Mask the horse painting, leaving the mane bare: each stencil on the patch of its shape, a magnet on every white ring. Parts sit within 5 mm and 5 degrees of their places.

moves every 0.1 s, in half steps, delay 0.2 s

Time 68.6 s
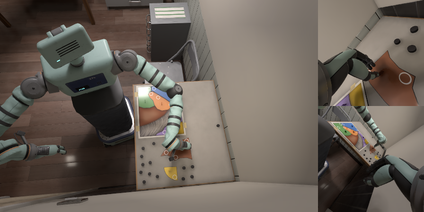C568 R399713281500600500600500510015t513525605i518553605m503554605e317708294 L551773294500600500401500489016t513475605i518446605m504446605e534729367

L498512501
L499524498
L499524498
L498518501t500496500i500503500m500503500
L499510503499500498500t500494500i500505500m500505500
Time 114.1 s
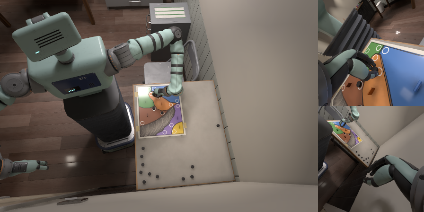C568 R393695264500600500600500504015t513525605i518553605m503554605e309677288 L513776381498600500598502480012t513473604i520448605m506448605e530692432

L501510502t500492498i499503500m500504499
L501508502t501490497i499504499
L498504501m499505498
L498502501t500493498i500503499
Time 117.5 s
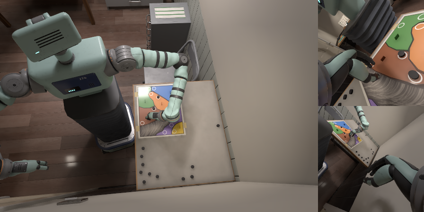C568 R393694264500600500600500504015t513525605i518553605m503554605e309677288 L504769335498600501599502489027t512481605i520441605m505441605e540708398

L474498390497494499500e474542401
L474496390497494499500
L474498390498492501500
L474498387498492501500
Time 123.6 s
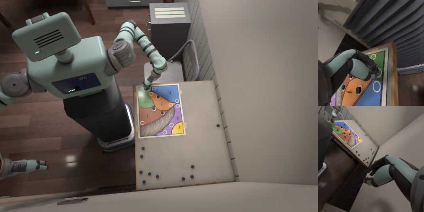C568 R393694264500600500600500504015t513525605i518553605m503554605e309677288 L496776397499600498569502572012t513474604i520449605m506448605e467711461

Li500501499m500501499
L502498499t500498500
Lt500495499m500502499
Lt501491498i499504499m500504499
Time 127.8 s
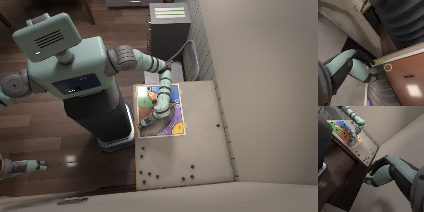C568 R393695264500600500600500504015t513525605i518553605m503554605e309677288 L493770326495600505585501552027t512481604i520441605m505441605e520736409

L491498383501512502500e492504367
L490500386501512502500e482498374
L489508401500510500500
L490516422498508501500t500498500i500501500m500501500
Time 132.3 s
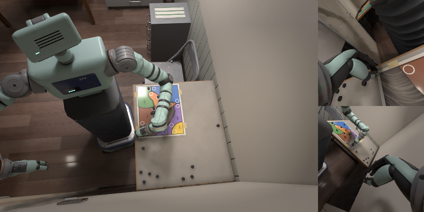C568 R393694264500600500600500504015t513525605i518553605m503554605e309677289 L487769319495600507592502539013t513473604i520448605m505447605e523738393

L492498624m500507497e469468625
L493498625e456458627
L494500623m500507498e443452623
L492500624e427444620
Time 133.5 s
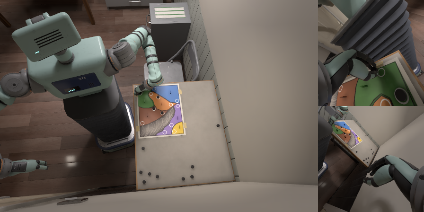C568 R393695264500600500600500504015t513525605i518553605m503554605e309677288 L482776386494600508592502539012t513473604i520449605m505447605e487715456

hold
Lt500492497m500505498
Lt501488497i499504499m500506498
Lt501486495i499506498m500508497
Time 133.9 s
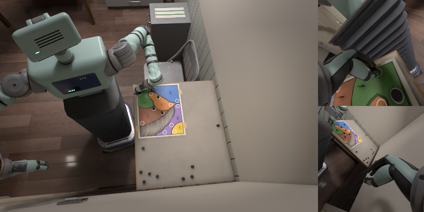C568 R393694264500600500600500504015t513525605i518553605m503554605e309677288 L482776387495600508592502539012t513473604i520449604m505447605e487715456

Lt501485495
Lt501487496
Lt500488496
L500498500t500489497i499505499
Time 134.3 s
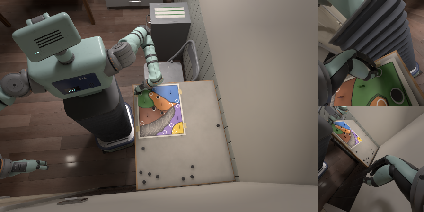C568 R393694264500600500600500504015t513525605i518553605m503554605e309677288 L482776387495600508592502539011t513472604i519449604m505447605e487715456

Lt500490497i499504499m500507498
L500498500t500491497m500506498
Lt500492497i500503499m500505498
Lt500494498i500502499m499504498
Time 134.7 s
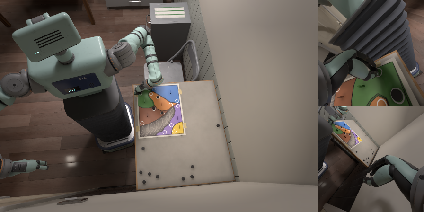C568 R393694264500600500600500504015t513525605i518553605m503554605e309677288 L482776387495600508592502539012t513472604i519449605m506447605e487715456

Lt500495499i500501500m499503499
L501500502t500493498m500504498
L501504502t501490497i499503499m500506498
L501506502
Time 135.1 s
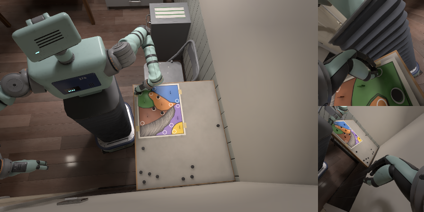C568 R393694264500600500600500504015t513525605i518553605m503554605e309677288 L482776387495600508592502539013t513473604i520449605m505447605e487715456

L501508502t501492498
L501508502
L501506502t500492498
Li500503499m500505498
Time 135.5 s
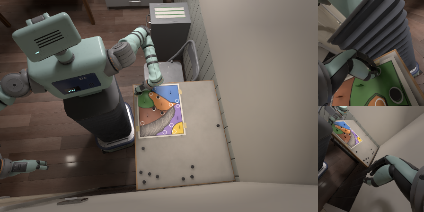C568 R393694264500600500600500504015t513525605i518553605m503554605e309677288 L483778387494599508592502539012t513473604i519449605m505447605e486716456

L500502500
Lt500496499i500501500m500502499
Lt501500500i499500500m500501500
Lt500501500i499499500m500499500
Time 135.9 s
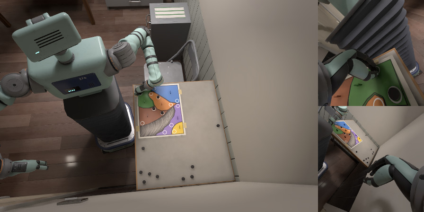C568 R393694264500600500600500504015t513525605i518553605m503554605e309677288 L483780387495600508592502539012t513473604i520449604m505447605e486717456

Lt499502500i500499500m500499500
L501500502t499502500i500498500m500498500
Lt499503500i500497500m500497500
Lt500502500i500498500m500497500
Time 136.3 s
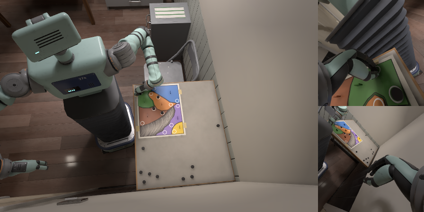C568 R393695264500600500600500504015t513525605i518553605m503554605e309677288 L483780387495600508592502539015t514475604i519447605m505446605e486717456

Lm500496500
Lt500501500
hold
Lt500502500
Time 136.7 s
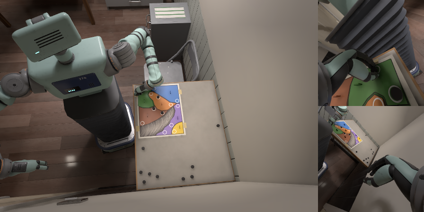C568 R393695264500600500600500504015t513525605i518553605m503554605e309677288 L483780387495600508592502539020t513477604i519445605m505443605e486717456

Lm500499501
L498496501
hold
Lm500501500
Li500499500
hold
L501494502
L501486502i500499500
L500474493t500503500i501497500m500498500
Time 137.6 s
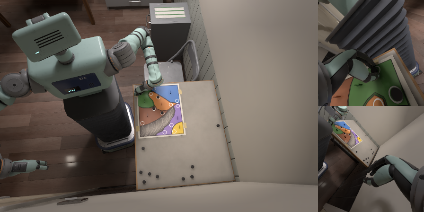C568 R393694264500600500600500504015t513525605i518553605m503554605e309677288 L483780387495600508592502539022t513478604i519444605m505442605e486717456

L503462479i501497500
L506462459t500502500e544508480
L507472439498500501500
L510480418i500499500
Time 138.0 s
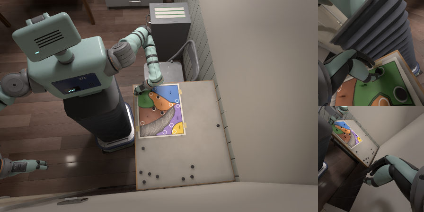C568 R393694264500600500600500504015t513525605i518553605m503554605e309677288 L483774385495600508592502539026t513480604i520442605m505441605e490715456

L514486399497500499500e584548417
L513490387e580554400
L514492382e572550388
L514494382497500499500e558544383
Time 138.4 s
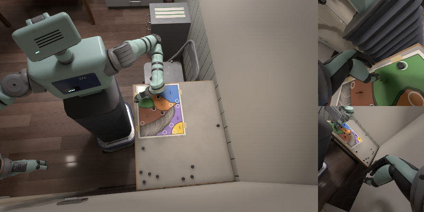C568 R393694264500600500600500504015t513525605i518553605m503554605e309677288 L485770368495600508592502539028t513481604i520441605m505440605e506722442

L511496384e544538383
L509498385494498499500e532532387
L510498390e521526392
L509496395e511522396
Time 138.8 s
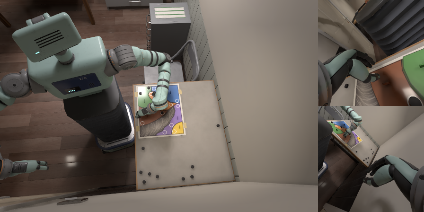C568 R393695264500600500600500504015t513525605i518553605m503554605e309677288 L489769342495600507592502539028t513481604i520440605m505440605e520732417

L506496399497500499500e504518398
L504498403494500499500
L503498408
L501498412
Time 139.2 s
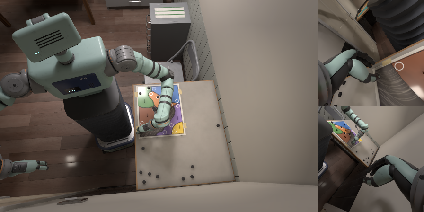C568 R393695264500600500600500504015t513525605i518553605m503554605e309677288 L491769318495600506592502539028t513481604i520440605m505440605e524736393

L500498418496500498500
L499498421e478504425
L498498426
L496498430497500499500
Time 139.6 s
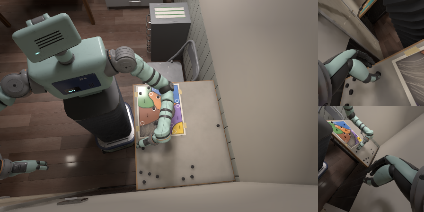C568 R393695264500600500600500504015t513525605i518553605m503554605e309677288 L492769298496600504592502539028t513481604i520440605m505440605e523737374

L495500436494500499500
L493500440
L494500441
L493502444496500498500
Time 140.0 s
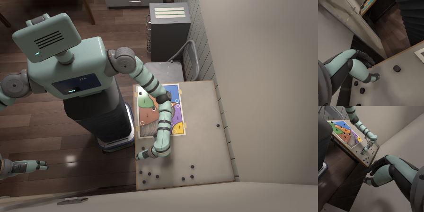C568 R393695264500600500600500504015t513525605i518553605m503554605e309677288 L492769281497600502592502539028t513481604i520440605m505440605e518735359

L493508447
L492512452
L492514464497500499500
L495512475t500499500i500499500m500501500
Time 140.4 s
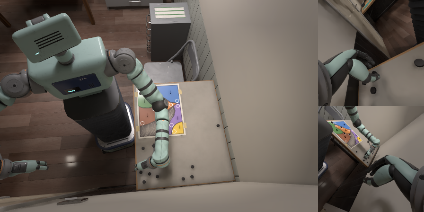C568 R393695264500600500600500504015t513525605i518553605m503554605e308677289 L490771268497600501592502539028t513481604i520440605m505440605e513733346

L498508482t500494499i500502500m500503499
L499502491t500498500i500501500m500502500
L499498498t500497500m500502500
Lm500501500
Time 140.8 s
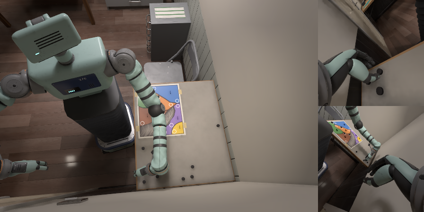C568 R393695264500600500600500504015t513525605i518553605m503554605e308677289 L489774261497600500592502539026t513479604i520440605m505441605e509731340

L501498502499500498500t500501500m500499500
Lt500503500i500499500m500498500
Lt500504500
hold
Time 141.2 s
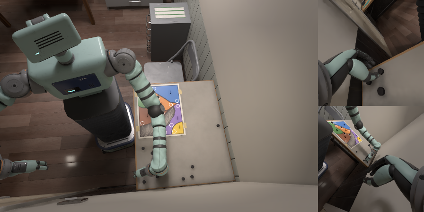C568 R393695264500600500600500504015t513525605i518553605m503554605e308677289 L489774260498600500592502539022t513477604i520441605m505443605e508731339

Lm500499500
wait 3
L501496504
hold
hold
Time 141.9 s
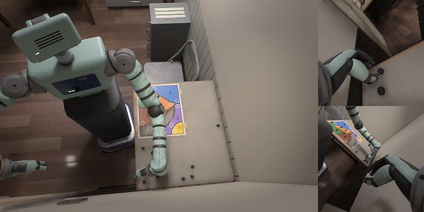C568 R393695264500600500600500504015t513525605i518553605m503554605e308677289 L489774260498600500592502539028t513481604i520440605m505440605e509731339

hold
L498508504
L496518505
L495522503
L495520503t500498500i500502500m500503500
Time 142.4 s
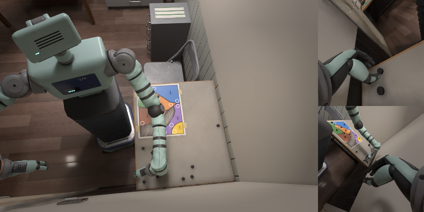C568 R393695264500600500600500504015t513525605i518553605m503554605e308677289 L489775261498600500592502539028t513481604i520440605m505440605e508731340

L498516504t500496500i500504500m500505500
L499512503m500505500
Lt500497500i500504500m500505500
Lt500497500i500504500
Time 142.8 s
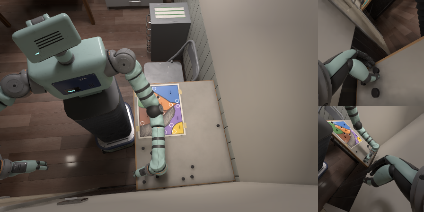C568 R393695264500600500600500504015t513525605i518553605m503554605e308677289 L488780261498600500592502539024t513479604i520442605m505443605e507733340

Lt500497500
Lt500499500i499500500
Lt500493498i499503499m500505498
L501488502t501489497i499505499m500507498
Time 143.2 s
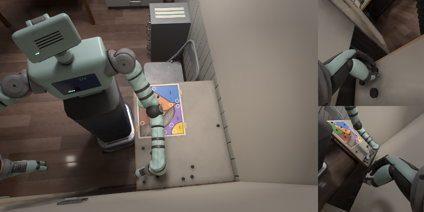C568 R393695264500600500600500504015t513525605i518553605m503554605e308677289 L488781261498600500592502539016t513476604i520447605m505447605e506733340

L501478504t500494499i500502500m500504499
L500466514t500494498i500502499m500504498
L500456529498502501500t500492498i500503499m499505498
L500462550498504501500e523514540
